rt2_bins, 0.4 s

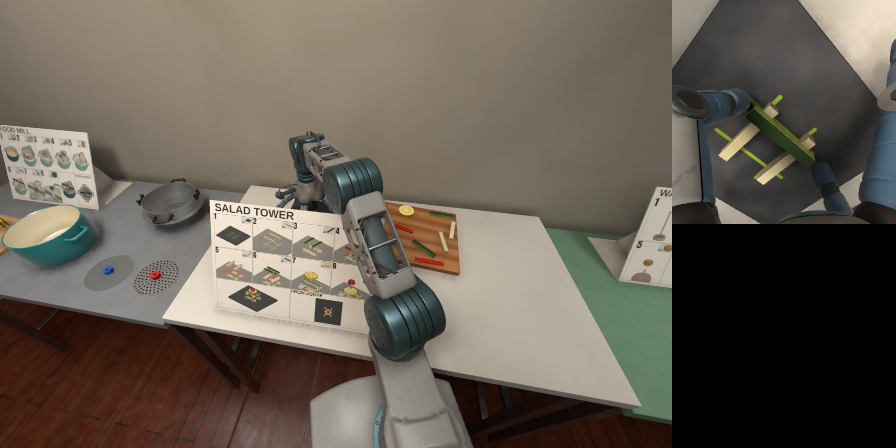R 698 165 40, 0 0 -100, 95 -30 0, 93, tips 0 -56 157, 119 0 142, 0 56 158, -120 0 142. Base. Camera 21 154 669, 70 -8 -71, -12 -99 0

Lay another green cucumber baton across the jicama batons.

0 128 127 134 128 128 127 106 128 127 128 129 128 128 128 128 128 126 128 126 128 128 128
